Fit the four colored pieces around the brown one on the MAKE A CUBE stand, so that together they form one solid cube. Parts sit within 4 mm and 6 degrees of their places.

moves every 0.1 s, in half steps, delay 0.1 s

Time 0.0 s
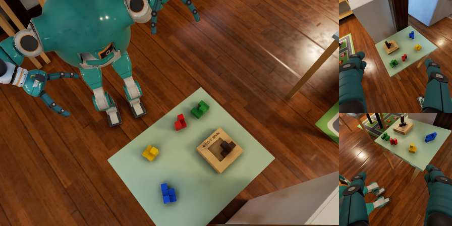C566 R403693356573568497485511402126t500425646i512574647m488574647e295690359 L497658402525562426403522486126t500575645i512426647m488426647e527660491

hold
R500496500 L500496500e502498496
R500484500e497480505 L498484501e507490492
R498468501e496462508 L500468503e507476492
R500454503497500500500e498454507 L500454503499500498500e498460501
R500446503e501452504 L497446503e487448516
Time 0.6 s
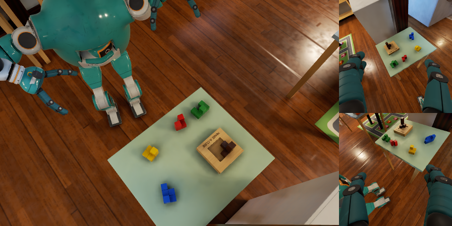C566 R403688356573568496485511402126t500425646i512574647m488574647e294685360 L497652402525562426403522486126t500575645i512426647m488426647e528658490

R500452500e501456504 L497452503e490452513
R500462500e499462506 L500460503498500501500e496460508
R500462500e498462507 L500462500e499460508
R501456502499500498500e498456507 L500458500499500498500e494452512
R500458503e498456510 L498458501e493450513
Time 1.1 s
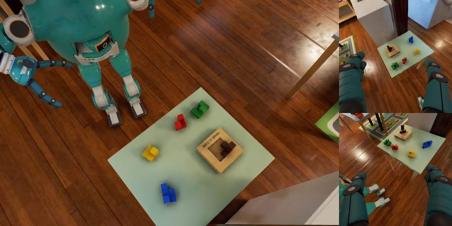C566 R403675357574568496485510402126t500425646i512574647m488574647e295673361 L497639403525561425403522486126t500575645i512426647m488426647e526645493

R498458501e499458508 L498458501e493450516
R500460500e499458508 L498458501e491448520
R500462500e500460510 L500462500e486446524
R502466499e500464510 L500466497e483444527
R500478497501500502500e500468513 L503476495501500502500e483446527
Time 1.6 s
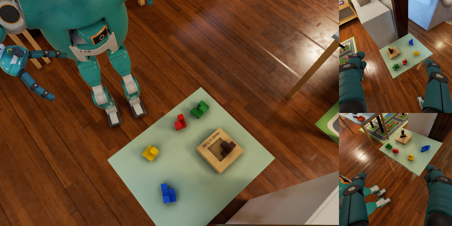C566 R403663357574567496486509401126t500425646i512574647m488574647e294661364 L497628403525561425404522486126t500575645i512426647m488426647e522630498

R502494496e500482510 L504492492e490460519
R502506496503500500500 L504506492503500500500e498484504
R500506497 Le502500496
hold
hold
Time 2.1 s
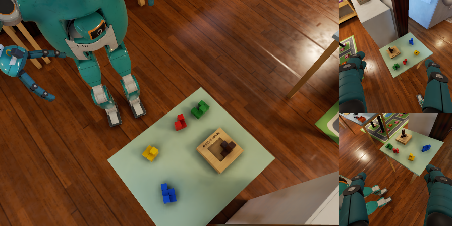C566 R403663356574568497486511402126t500425646i512574647m488574647e295658365 L498627401525563427403522486126t500575645i512426647m488426647e520621502

R500496503
R508490491490500498500 L503502500500498503500
R519478472473500489500 L510512497503496503500
R529464453457498478500 L519524495505494506500
R539452440442496473500 L525532495506492508500
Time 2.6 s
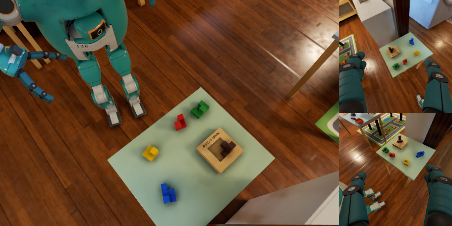C566 R406659352577562488486498401126t500425646i512574647m488574647e295658365 L499629401525564428403520484126t500575645i512426647m488426647e521622502

R542442438430496471500 L526536494506492508500
R537436447428496471500 L525536490508492509500
R531432459425494474500 L521538488506492511500
R527428473424492477500 L518538488505492509500
R524430485423492478500 L517542486505492509500
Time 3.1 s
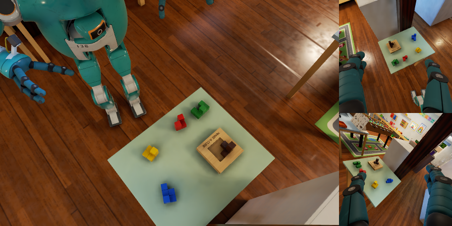C566 R416641337590524464484440422126t500425646i512574647m488574647e299664362 L505639399524571433403512478126t500575645i512426647m488426647e526629496

R522430498420492480500 L517542486506492511500e510516490
R517436512419492483500 L513542484506494511500e498500501
R514440527418492484500 L509540485505496509500e491486505
R512452540417490487500 L506540485503496507500e485476510
R511460548416490488500 L505542483505494509500e476460515
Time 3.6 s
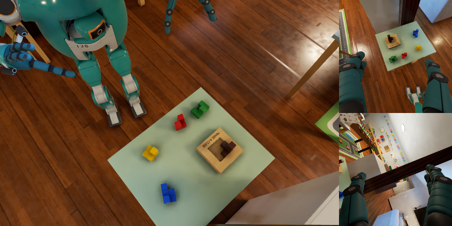C566 R422622340594482470476404484126t500425646i512574647m488574647e302670360 L509651395521576439404505473126t500575645i512426647m488426647e528631494

R510472556417490490500 L500542482506496508500e475458505
R509480568416490491500 L499542483505496506500e476458499
R508498571417490493500 L497542484505496509500e479464494
R506510575417488493500 L496542483505496509500e481468487
R506524575417486496500 L495542481505498506500
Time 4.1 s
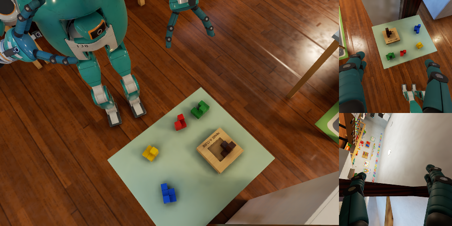C566 R424617358593463503468423556126t500425646i512574647m488574647e302668361 L509664390518581444405499468126t500575645i512426647m488426647e522620495

R505538573418486497500 L490542482505498506500
R503552570416486498500 L489542483505498506500
R500566567418486500500 L487542484505498506500
R498574558419484502500 L487540484505498506500
R498582548420484503500 L486540486505498506500
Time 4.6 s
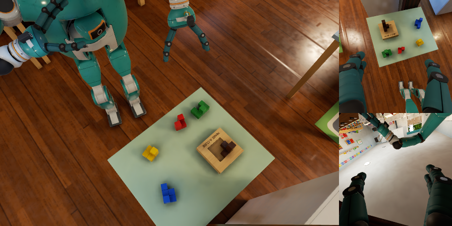C566 R425632378590480540457485589126t500425646i512574647m488574647e301661361 L506676386514585449406495466126t500575645i512426647m488426647e516611488

R496592537421484505500 L483540485504500505500
R493600529421482507500 L481540487504500505500e499498464
R490604516422480509500 L479538486504500505500e507506464
R487606503424480511500 L479538486504498505500e504506463
R484606490425480512500 L477538488504500505500e500504462
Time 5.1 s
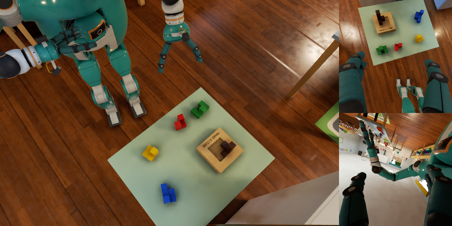C566 R423659387581522555442545568126t500425646i512574647m488574647e302655360 L501687382511588453407493465126t500575645i512426647m488426647e514608478

R480606478426480514500 L476538489505500503500e503508462
R478600466429482517500 L474534487505500503500e503508462
R475600456430482521500 L473538489505500503500e501510460
R469590446431482523500 L471534490503502503500e501510466
R465580438432482524500 L471536493503502503500e502514465
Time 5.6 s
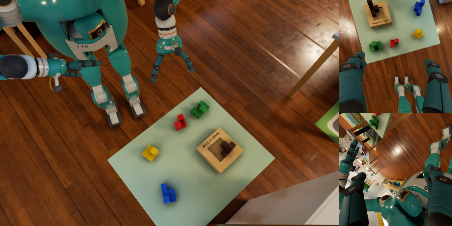C566 R417689378564567537424564515126t500425646i512574647m488574647e304649359 L494698379508590458407492464126t500575645i512426647m488426647e514610466

R462570428435482527500 L470534491503502503500e501514463
R458562420436484529500 L468534492504502502500e498512463
R455552416438486532500 L468534492504502502500e499514464
R452540413438488535500 L467532494504502502500e501516466
R456528420446490531500 L471526496503502503500e502520470
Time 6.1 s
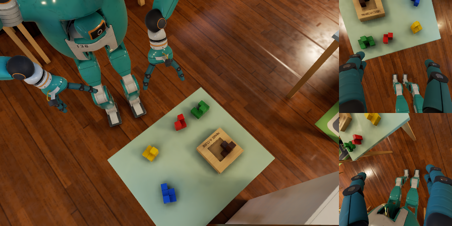C566 R404707355538592496411535470126t500425646i512574647m488574647e308646358 L485707377506592461407491465126t500575645i512426647m488426647e514614456

R463520435457494527500 L475524497e507524477
R475512456470496520500 L482516497501500502500e505516483
R490504482 Le499504493
R497502497
hold
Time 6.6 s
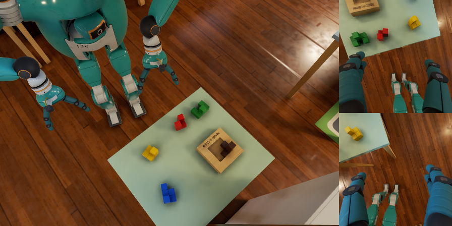C566 R397711342522593471409509459126t500425646i512574647m488574647e310645357 L480712376504593462407490465126t500575645i512426647m488426647e514617450

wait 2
L506496501
L515490503499498496500
L525482503498496494500
L533476506496496495500
L543470509497494493500
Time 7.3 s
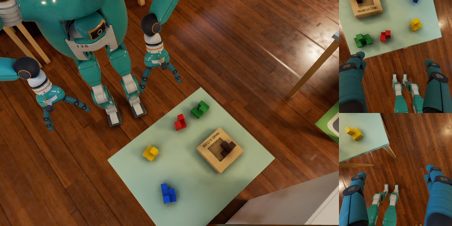C566 R397711342522593471409509459126t500425646i512574647m488574647e310645357 L483709377507592462407492464126t500575645i512426647m488426647e515617453

L550464511495492491500e507490541
L555460514495490491500e508490548
L559458519495490491500e514498555
L561456525495488491500e517504559
L561456530494488492500e516510561
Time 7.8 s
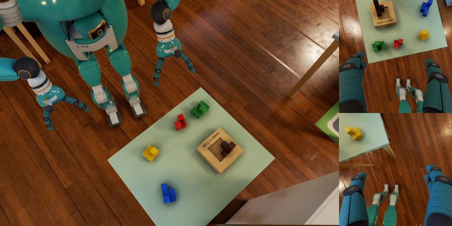C566 R397711342522593471409509459126t500425646i512574647m488574647e310645357 L497699380517589458409497458126t500575645i512426647m488426647e519616465

L558462533495488494500e519516565
L553466537496490495500e520526563
L547470539496490498500e520534563
L539478538497492503500e521544558
L529486536498496504500e525556549
